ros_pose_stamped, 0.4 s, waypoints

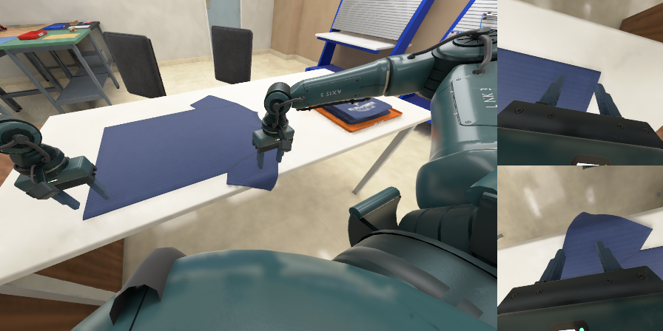R 420 -261 48, 0 1 -100, 1 100 1, 59. L 497 243 52, 0 0 -100, 0 100 0, 59. Base. Camera 102 -34 431, 62 -30 -72, -43 -90 0
right_pose: {position: {x: 0.4195, y: -0.2612, z: 0.0481}, orientation: {x: 0.007, y: 1.000, z: 0.003, w: 0.001}}
right_gripper: {position: 0.0585}
left_pose: {position: {x: 0.4974, y: 0.2427, z: 0.0519}, orientation: {x: 0.000, y: 1.000, z: 0.001, w: 0.002}}
left_gripper: {position: 0.0585}
base: {forward: 0.0000, left: 0.0000, turn_left: 0.000}

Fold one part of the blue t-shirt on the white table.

right_pose: {position: {x: 0.4200, y: -0.2609, z: 0.0149}, orientation: {x: 0.007, y: 1.000, z: 0.003, w: 0.001}}
right_gripper: {position: 0.0555}
left_pose: {position: {x: 0.4927, y: 0.2440, z: 0.0170}, orientation: {x: 0.000, y: 1.000, z: 0.001, w: 0.003}}
left_gripper: {position: 0.0555}
base: {forward: 0.0000, left: 0.0001, turn_left: 0.000}
